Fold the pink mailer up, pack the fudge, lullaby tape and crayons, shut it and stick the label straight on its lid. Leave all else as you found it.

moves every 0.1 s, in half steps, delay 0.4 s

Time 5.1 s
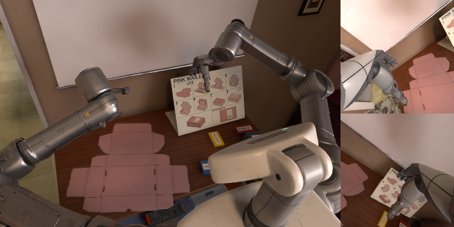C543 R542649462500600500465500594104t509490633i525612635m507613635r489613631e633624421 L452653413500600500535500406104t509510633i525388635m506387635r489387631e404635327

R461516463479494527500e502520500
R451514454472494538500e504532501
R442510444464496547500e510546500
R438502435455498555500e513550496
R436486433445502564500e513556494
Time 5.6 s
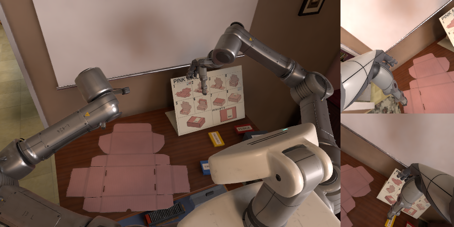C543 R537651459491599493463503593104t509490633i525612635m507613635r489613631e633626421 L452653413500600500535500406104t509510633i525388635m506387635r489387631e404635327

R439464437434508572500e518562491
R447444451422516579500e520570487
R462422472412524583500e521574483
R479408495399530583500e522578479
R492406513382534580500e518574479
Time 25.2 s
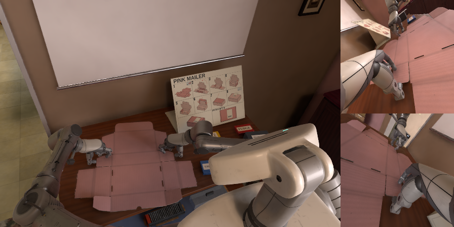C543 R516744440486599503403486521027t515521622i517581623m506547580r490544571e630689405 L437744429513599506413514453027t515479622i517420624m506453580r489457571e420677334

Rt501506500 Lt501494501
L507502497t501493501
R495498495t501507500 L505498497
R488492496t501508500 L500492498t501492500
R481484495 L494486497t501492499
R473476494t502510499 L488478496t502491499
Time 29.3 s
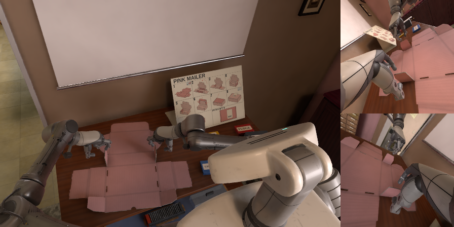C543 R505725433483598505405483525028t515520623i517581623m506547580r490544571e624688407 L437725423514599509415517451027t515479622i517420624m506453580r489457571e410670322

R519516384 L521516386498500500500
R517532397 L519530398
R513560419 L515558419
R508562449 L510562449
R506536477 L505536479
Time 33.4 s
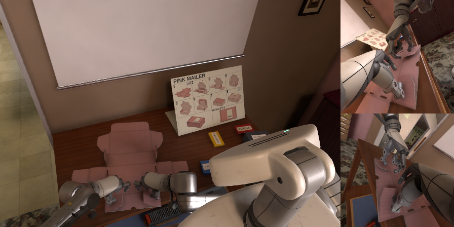C543 R491741386477597510412475539025t515523622i517581623m506547580r490544571e610721372 L465741383520597516426525438025t515477622i517420624m506453580r489457571e407678281

R589456527498484488500 L413454498492518509500
R595476542496486489500 L402474515492516509500
R594496558495488491500 L398494530495512507500
R588510571497490493500 L398510540497510506500
R581518574499492496500 L403518547497506506500
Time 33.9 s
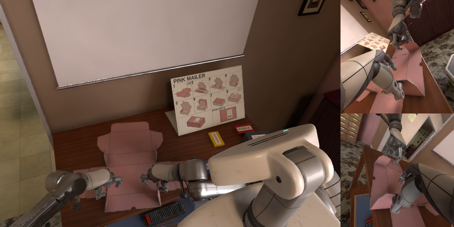C543 R501728388480598507407478531027t515521622i517581623m506547580r490544571e617713383 L455728381518598512419522445027t515479622i517420624m506453580r489457571e401664282

R574528579 L410528554497504504500
R566538580 L420538558e517528584
R550560567 L437560551
R535574546 L456572535
R519554521 L479556515
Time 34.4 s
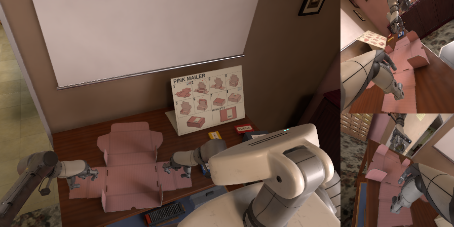C543 R523727402486599503403486521027t515521622i517581623m506547580r490544571e641698392 L429727389513599507413515453027t515479622i517420624m506453580r489457571e401663292

R507520505
L500502498
L502498498
R502500500 L502500500
R500510500500502498500 L502510502500500502500
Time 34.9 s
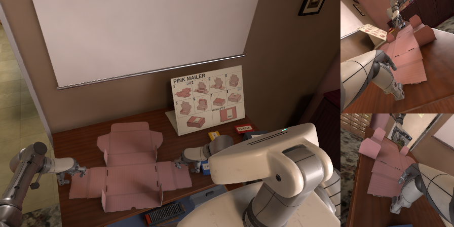C543 R535741417486599502403486521027t515521622i517581623m506547580r490544571e651692390 L415741400514599506412515454027t515479622i517420624m506453580r489457571e406672307

R498518498502502498500 L504518503
R493516495 L510516504
R488506496 L514506502
R487502496 L518502501t500499500
R486500498t500501500 L516502501
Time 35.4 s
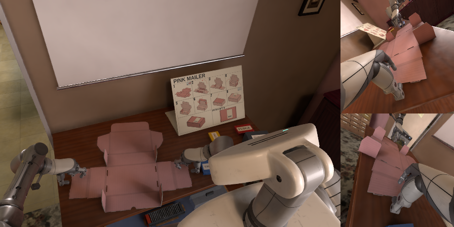C543 R535742417487599503403486521027t515521622i517581623m506547580r490544571e651693389 L415742400512599506412514454027t515479622i517420624m506453580r489457571e407672308

R490496496 L512496500
R494490497 L510490500500500500500
R496484497t501505500 L509484497t501495500
R496478497t501507500 L509478497t501494500
R495474495t501508500 L510474500t501493500
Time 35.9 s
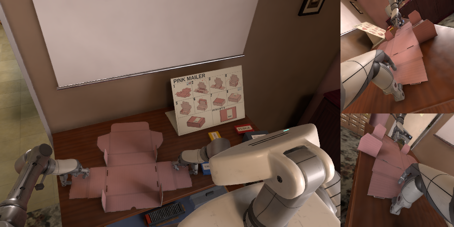C543 R532744416487599504403487522030t514518622i517581623m506547580r490544571e648696389 L417744401511599506412513454029t514481622i517420624m506453580r489457571e407674309

R490470496t502509499 L514472500t502491499
R485468495t502510498 L520470501
R477468494t502512498 L528470503t502489498
R465472492t502513498e468498523 L538472504t502488498e496488501
R455476491t503516497 L548478506t503485498e496488501
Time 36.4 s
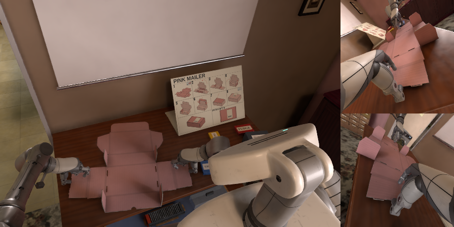C543 R531740416487599504403487521032t514516623i517581623m506547580r490544571e648695390 L418741401511599506412513454032t514484623i517420624m506453580r489457571e406672307

R447484489t503520497 L558488507t503482498e502502502
R447494487t504526497 L558498507t504479498e505510505
R479504493t505529497 L522508502t504477498
R520514499t505530498 L481520495t504476499
R548520506 L450520494
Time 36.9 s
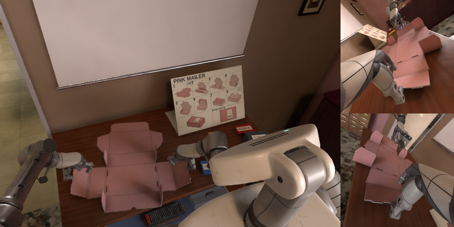C543 R527734416488599504403487521038t513509623i517581623m506547580r490544571e643693395 L422734402510599506412512454035t513488623i517420624m506453580r489457571e404668306

R555496509t501507500 L447492489t501495500
R531462509501498504500t500500501 L480456476503502496500t500500501
R493434517501494506500t499495501 L515432468503506496500t499504501
R455432529501488506500t498492502 L549432461503510496500t498509501
R436450534499486504500t498491501 L565454460501514496500t498510501e488476472
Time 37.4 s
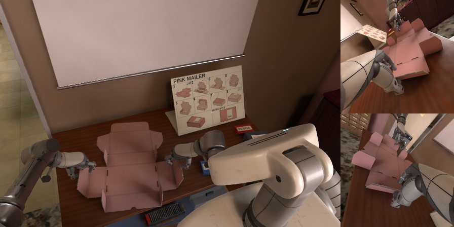C543 R525733416488599503403488521012t518536619i517581623m506547580r490544571e643692396 L423734402511599506412513454014t517466620i517420624m506453580r489457571e405669306

R452472523500490502500t498491501 L549476473t499509501e493482483
Rt499493500 L522490489500504498500t499506500e498494500
Rt499495500 Lt499504500
R504498499
Lt500500499
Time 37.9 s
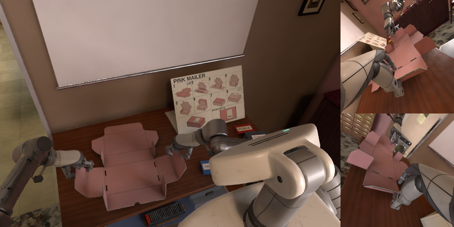C543 R524722421484599503403484516018t516530621i517581623m506547580r490544571e641684403 L426722396514599507410516459020t516472622i517420624m506453580r489457571e401662298

Lt500498500
hold
R502500500t500501501 Lt500497500
Rt500502501
Lt501497500
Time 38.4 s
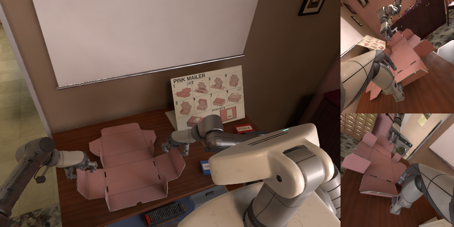C543 R519720423483599503402483513029t515519622i517581623m506547580r490544571e639682405 L430720393515599507409517462030t514482622i517420624m506453580r489457571e401661297

R500498498t500503500
Lt501497500
Rt501503499 Lt500499500
Lt500501502i500497503
Lt498508508i499489509
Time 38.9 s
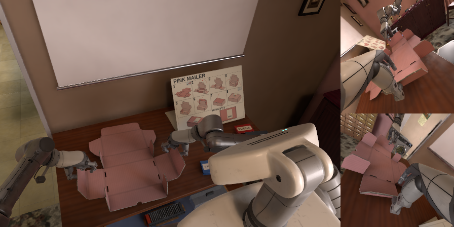C543 R519720423483599503402483513029t514519623i517581623m506547580r490544571e639683405 L430720393515599507409517462028t515480622i517420624m506453580r489457571e401661297

Lt496519511i499478511
Lt495525508i500475506
Lt497520502i501485501
Li501492499
Lt499504499
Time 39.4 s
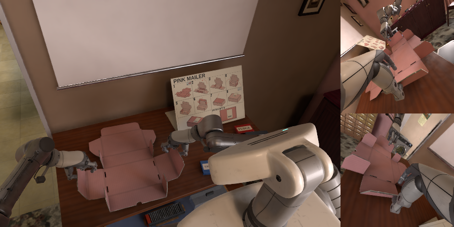C543 R519720423483599503402483513027t515521622i517581623m506547580r490544571e639683405 L430720393515599507409517462033t514483626i516414629m506453580r489457571e401661297

hold
Rt500499500
Ri500500501
Rt499496504i499505505
Rt497487511i499516511
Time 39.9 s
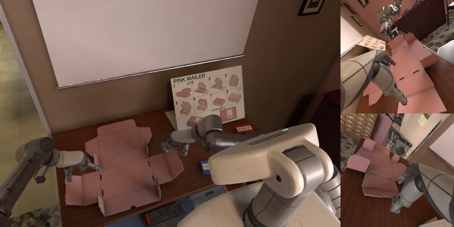C543 R519720423483599503402483513026t515522622i517581623m506547580r490544571e639683405 L430720393515599507409517462073t509510633i516388634m506453580r489457571e401661298

Rt495476511i500522510
Rt495474505i501522504
Ri501512500
Rt499492499i501507499
hold
Rt500499500i500502500
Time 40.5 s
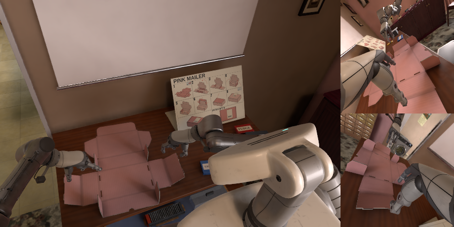C543 R519720423483599503402483513049t512508633i515598635m506547580r490544571e639683405 L430720393515599507409517462074t509511633i516388634m506453580r489457571e401661298

hold
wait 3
R463498514501486496500t501504501i500498501 L515496480513502506500t501496501i500502501
R422496530501472494500t501507501i500495502 L528496462528504513500t501493501i500505501
R399490538501464492500t502510500i500492501 L534498451536504514500t502490501i500508501
R401494539501464492500t502510500i500490500 L536498451536504514500t502490500i500509500
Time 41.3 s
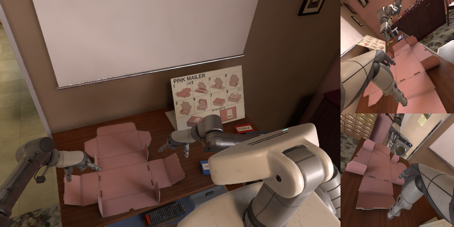C543 R519720423483599503402483513074t509490633i516613634m506547580r490544571e639683405 L430720393515599507409517462074t509511633i516388634m506453580r489457571e401661298

R407504538501466492500t502510500i500490500 L538498451536506514500t502490500i500510500
R422518532501470494500t502510500i500491500 L538498451536506514500t502491500i500510500
R452540519501482496500t502510500i500490500 L538498453536504514500t502490500i500510500
R483554505t502510500i500490500 L538500453536504514500t502490500i500510500
R500542500t502510500i500490500 L538508453536504514500t502490500i500510500
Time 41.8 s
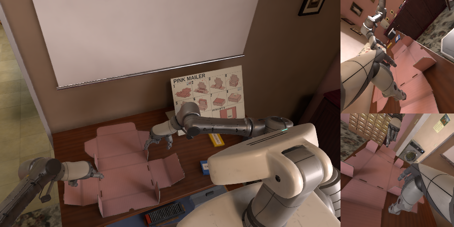C543 R499720431490599499401489488055t511503634i517601635m506547580r490544571e618673416 L436720385505595531406516468056t511498634i516399635m506453580r489457571e400658281

R504516499502500502500t502509500i500490500 L536522455535504512500t502490500i500510500e515500446
Rt501508500i499489500 L525544470523504508500t502492500i500511500
Rt501507500i500489500 L512560486t501493500i500511500
Rt501507500i500494500 L505546497t501493500i500505500
Rt501506500i500494499 L502518498500500500500t501493500i500505500m500500501
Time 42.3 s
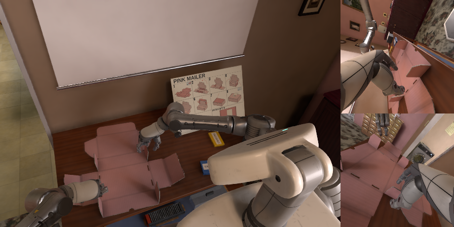C543 R490729435492600498403492477032t513518634i517585636m506547580r490544571e601673418 L445720374496580559404513477032t513482634i516415635m506453580r489457571e401653262

Rt501502500i500496500 Lt500497500i499504500
Rt500499500i500499500 Lt500501500i500502500
Rt500507498i501492498m500500499r500500499 Lt501493498i501509498m500500499r500500499
Rt500500501i500499500m500499500r500499500 L502498500t500499500i500501500m500499500r500500501
Rt500501500i500498500m500499500 Lt500498499i500503499m500500499r501500500
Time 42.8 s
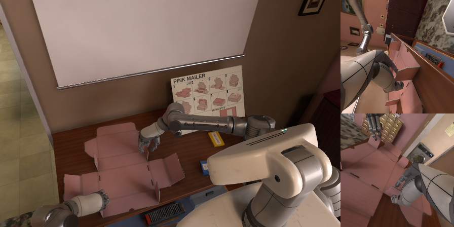C543 R490730435492600498403492477015t515529634i517573635m507547580r490544571e601673418 L447730372495576565403512479015t515471634i517427636m507453580r489457571e404659257

Rt500508498i501491498m500500498r500500498 Lt500493499i501507498m500500498r500499498
Rt500501500i499501500m500501500r500501500 Lt500501501i499498501m500500501r500499500
Rt500498501r500500501 Li499495501m500500501r500500501
hold
hold
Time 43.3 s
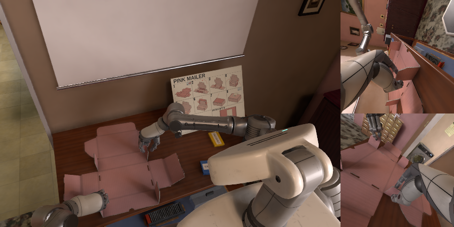C543 R490730435492600498403492477010t515531634i517568635m507546580r490543571e601673418 L447730372495576565403512479009t516468633i517432635m507453579r489457571e404659257

Rt500503500i500498500 Lt501496500i500504500
Rt501506500i500496500 Lt501494500i500504500
Lt501494500i500504500
Rt501505500i501496500 Lt501495500i500504500
Rt501504500i501496500 Lt501495500i501504500
Rt501504500i501496500 Lt501496500i501504500
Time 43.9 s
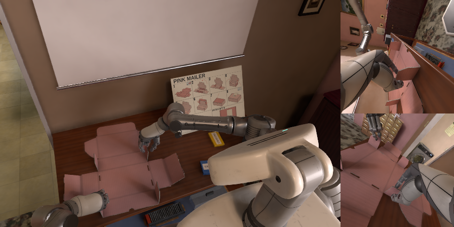C543 R490730435492600498403492477011t515531634i516569635m507548580r490543572e601673418 L447730372495576565403512479012t515469634i517430635m507453580r489457571e404659258

Rt501504500i500496500 Lt501495500i501504500
Rt501504500i500496500 Lt501495500i500504500
Rt501504500i500496500 Lt501495500i500504500
Rt501504500i501495500 Lt500499500i500502500
Rt500507497i501492497r500500499 Lt501485494i502515494m500500499r500500499
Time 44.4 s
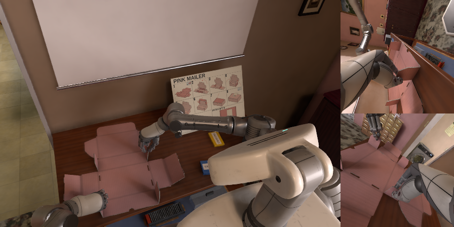C543 R490730435492600498403492477000t517540634i518562635m507547580r490543572e601673418 L447730372495576565403512479000t517460635i518437635m507453580r489457571e404659258

Rt502523490i504478489m500500497r500500497 Lt504470485i506529485m500500496r500500497
Rt504536480i507466479 Lt505461477i508537476
Rt505538478i508464477m500500497r500500497 Lt505462478i508536477m500500497r500500497
Rt505538478m500500497r500500497 Lt505462478i508537477m500500497r500500497
Rt505537478m500500497r500500497 Lt505462478m500500497r500500497
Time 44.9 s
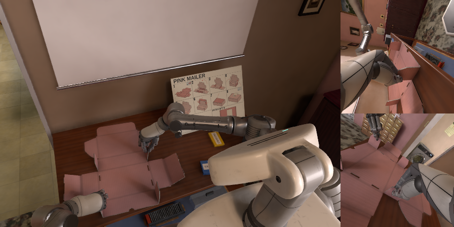C543 R490729435492600498403492477000t517543635i518559636m507547580r490543571e601673418 L447729372495576565403512479000t517456635i517441636m507453580r489457571e404659257

Rt505537479m500500497r500500497 Lt505462478m500500497r500500497
Rt505537479m500500497r500500497 Lt505462478m500500497r500499497
R514498498500504500500t505537479m500500497r500501497 L506498511500508502500t505462478m500500497r500499497
R535496498500512500500t505537479m500500497r500501497 L513498532500522502500t505462478m500500497r500499497
R551498496500516500500t505537479m500500497 L516498537500526500500t505462478m500500497r500499498
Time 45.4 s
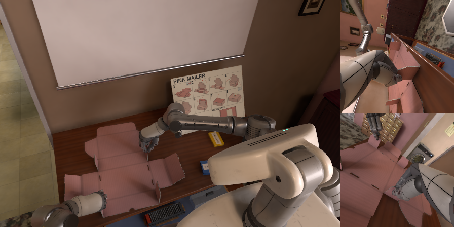C543 R490730435492600498403492477000t518545633i518557635m507548575r490543566e601673418 L447730372496576565403512479000t518454634i518442635m507453574r489456566e404659258

R556498495500518500500t505537479m500500497r500501498 L512498524t505462478m500499498
R542498493500516500500t505537479i508464477m500501497 Lt504462479m500499498r500498499
R521498495t505537479r499502499 L502498498t504462478
R507498497t505537479 Lt504462478
Rt505537479 Lt504462478
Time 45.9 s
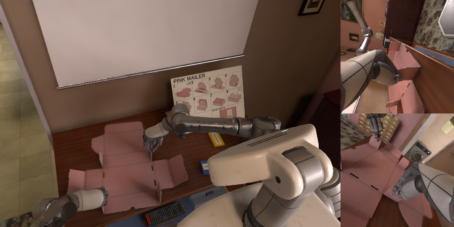C543 R496729435492600499402492483000t518545634i518557635m507548570r490544562e608674417 L449730377503576565401512490000t518454634i518442635m507452569r489455561e403662264

Rt505537479 Lt504462478
Rt505537479 Lt504462478
R503498496502500500500t505537479 L504496501498502500500t504462478
R500498488516500503500t505537479 L509494509486502498500t504462478
R498498475530500505500t505537479 L513492520470502495500t504462478
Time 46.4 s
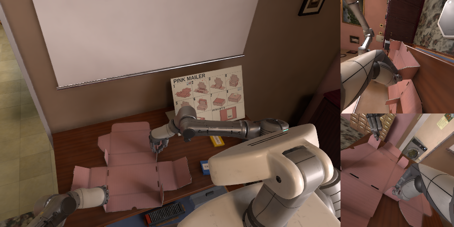C543 R501729434492600500401492490000t518545634i518557635m507549568r489546560e614675416 L449730378504576565401512492000t518454634i518442635m507451568r489453560e403663265

R499500469538500506500t505537479 L510492526462500496500t504462478
R503504470539500506500t505537479 L504496527460500496500t504462478
R503506470539500506500t505537479 L500500526461500494500t504462478
R505508470539500506500t505537479 L498504526461498494500t504463478i508538476
R504512472539500506500t504536479 L498506526461498494500t504463479
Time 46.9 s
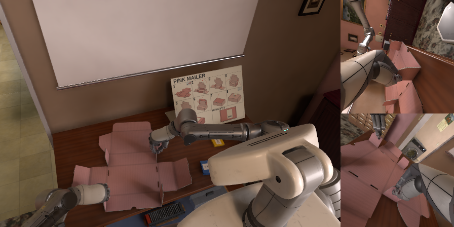C543 R501729432491599510401492489000t518545634i518557635m507549568r489546560e616678415 L450729379506582557401513492000t518454634i518442635m507451568r489453560e402663270

R504514472539498506500t504536480i508463477 L498508526460500496500t504463479
R504518472538498504500t504536480 L498510526459500493500t504463479
R504518472536500504500t504535480 L497512528461498494500t504463479
R504520474518500501500t504535480i508462476 L498516526474498496500t504464479
R506520475498500498500t504535480 L500518526t504463479
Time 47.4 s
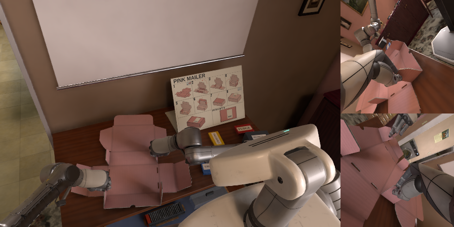C543 R501729427486589543401491487000t518546633i518558635m507549568r489546560e619691406 L450729384510596527402514487000t518453633i518441635m507451568r489453560e401664288

R508524477484500497500t504535480 L498522524t504464479
R506526475478500496500t504535481 L498528526t504464479
R507528479474500496500t504534481 L496530526t504464479
R507530481473500494500t504534481 L498532526t504464480
R507530483471500493500t504534481 L498532522500500502500t504464480e512512526
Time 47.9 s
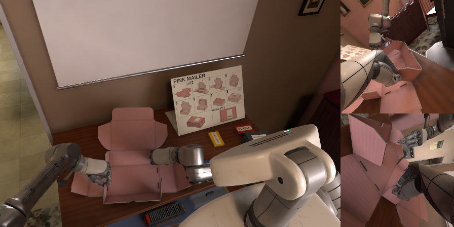C543 R501730422484578560402491485000t518547633i518559635m507549568r489546560e620700398 L450730390513599503402514483000t518453633i518441635m507451568r489453560e404667304

R504532487473500494500t504534481 L499532516t503464480
R506530491476500496500t504534481 L500530512t503464480
R505530493480500497500t504534481 L501530508t503464480
R505526497486500498500t504534481 L501526504t503464480
R504524499490500496500t504534481 L502520500t503464480
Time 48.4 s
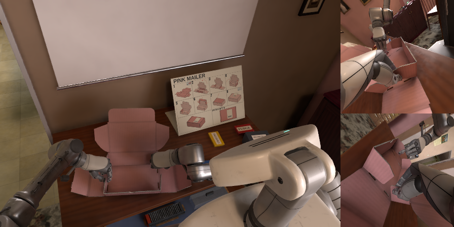C543 R502734416485588546401491486000t518547633i518559635m507549568r489546560e620699399 L449734396514599502402514483000t518453633i518441635m507451568r489453560e406670311

Rt504535481 L502514498t503464480
Rt504535481 Lt503464480
Rt505536479i508463477 Lt503464480
Rt505536479 Lt503464480
Rt505536479 Lr499503504
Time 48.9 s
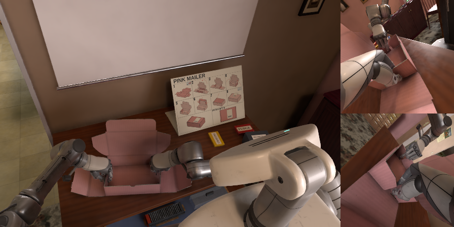C543 R502738413487594533401491487000t518546633i518558635m507550566r489546560e620698400 L448739399513599502402513483000t518453633i518441635m507451568r489453560e408672314

Rt505536479 Lr499502506
Rt505536479 Lr499502506
Rt505536479 Lr499501507
Rt505536479 Lr499500508
Rt505536479 Lr499500508
Rt505536479 Lr500500507
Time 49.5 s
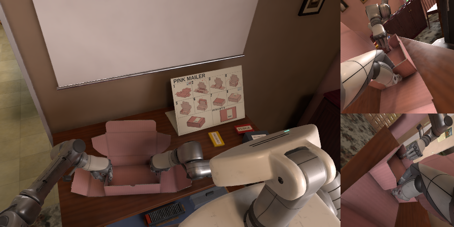C543 R502738413487594533401491487000t518546633i518558635m507550566r489546560e620698400 L448739399513599502402513483000t518453633i518441635m507451568r489455564e408673314

Rt505536479
Rt505536479
Rt505536479
Rt505536479
Rt505536479
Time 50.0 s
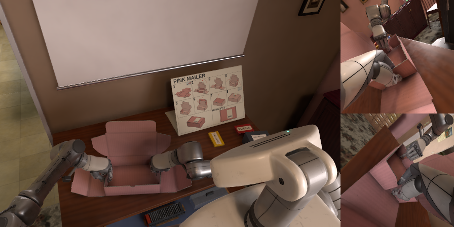C543 R502739413487594533401491487000t518546633i518558635m507550565r489546560e620698400 L448739399513599503402513484000t518453633i518441635m507451568r487457572e408672314

Rt505536479
Rt503528486i506471485
R504512503t501510496i502489496m500500501
R504508503t500499500i500501500 L502516500
R503504505
R503492505 Lr502506500
R501452504t500500499i500500499 L502516498r503506498
R504412501496502501500t500497500i500502500m500499501r500499501 Lr503506498
R517410497489510504500t499492500i499507500m500500502r500498504 Lr502505499
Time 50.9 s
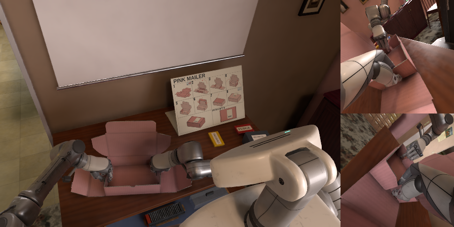C543 R502739413488594532401491487000t518544634i517560636m507550566r489546560e620697400 L448739399513599504402513484000t518453633i518441635m507451568r487457573e408672313

R534436493481520507500t498487500i499511500m500499504r500499506 Lr500503504
R544466491476526510500t498487501i499512500m500499506r500499506e545504485 Lr498500509
R546486491474528512500t498488500i499511500m500498509r501499506
R546496491474528512500t499491500i500508500m500499505r501499505
R548498494474528512500 Lr500498510
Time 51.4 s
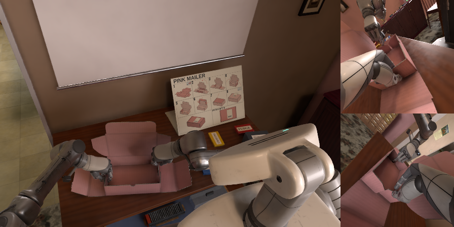C543 R505724413487595527401489493003t517538633i517565635m507550568r489545563e621692405 L448739400513599503402513483000t518453633i518441635m507451568r491466569e408672314

R548498492474528510500i500502500m500500502 Lr500497511
R548498492474530510500m500499504 Lr500497511
R546500493474530510500 Li507535479r500496511
R548502494476530510500 Li505525488
R551504496476530510500 Lr500498508
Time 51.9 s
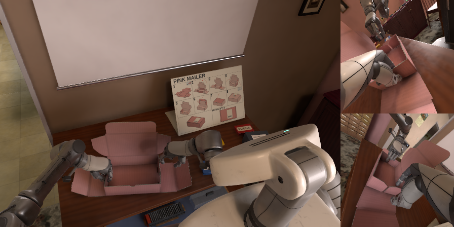C543 R516721410481598508404480521024t514523634i517579635m507548576r490544571e634695397 L448738399513599504402513483000t518453633i518441635m507451568r489466577e408672313

R553504496476530510500
R555508501476530508500
R557510501478532509500
R558514503481534507500
R558516503481534507500
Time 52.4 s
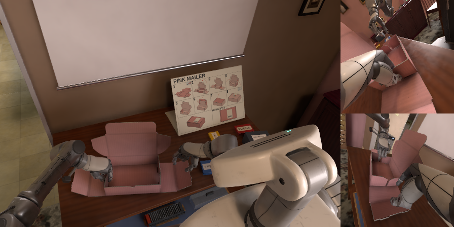C543 R528720407472596493416479550025t514522634i516579635m507547580r490544571e646701384 L448738399512599505402513484000t518452633i517440636m507451568r489465584e408672313

R558518503479534505500
R554522503479534505500
R540534502479534505500
R524550502479532505500
R502570500477532504500
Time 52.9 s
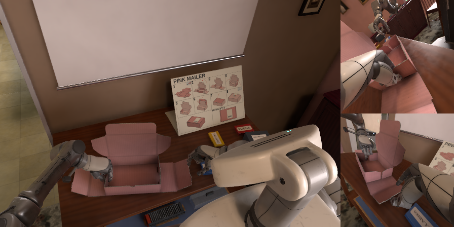C543 R543723407461591485436485575025t514522634i516579635m507547580r490544571e658705368 L449738399513599505402513484000t518452633i517440636m507451568r489465585e408672313

R488578500477530502500
R488554500486518502500
R494522499
R500502500500502500500
hold
